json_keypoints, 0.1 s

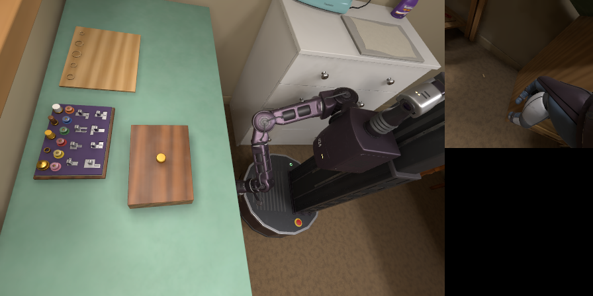R 389 108 464, 0 0 -100, 100 -7 0, 10, tips 13 23 104, 13 56 105, 6 37 63, -8 34 56, -18 33 50. Base. Camera 673 402 1490, -19 -45 -87, -97 -2 23
{"arm": {"points": [388.6, 108.0, 583.9, 373.7, 109.2, 463.9, 403.9, 107.2, 463.9], "thumb": [13.0, 23.4, 104.2], "index": [12.5, 55.6, 105.3], "middle": [5.5, 37.1, 62.7], "ring": [-8.3, 33.7, 55.5], "little": [-17.6, 33.1, 50.1]}, "base": [0.0, 0.0, 0.000]}

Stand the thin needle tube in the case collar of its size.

{"arm": {"points": [388.1, 108.3, 561.3, 373.0, 109.6, 441.3, 403.5, 107.5, 441.3], "thumb": [13.0, 24.1, 104.6], "index": [12.7, 56.0, 105.2], "middle": [5.5, 37.0, 62.1], "ring": [-8.3, 34.2, 55.2], "little": [-17.8, 33.1, 49.8]}, "base": [-0.1, 0.0, 0.000]}
